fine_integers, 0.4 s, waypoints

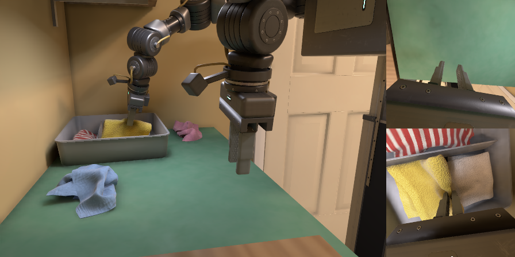R 679 -317 93, 25 -34 -91, 4 -93 36, 8. L 472 258 141, 0 -14 -99, 2 -99 14, 30. Base. Camera 617 674 301, -16 -96 -24, -99 16 0
67897,-31685,9276,27583,1178,3411,793,47201,25776,14117,30056,254,-33,3014,0,0,0

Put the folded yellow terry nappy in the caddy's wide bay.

67949,-33045,7215,28009,1282,3076,425,47178,25778,14123,29945,279,50,3014,0,-1,-4
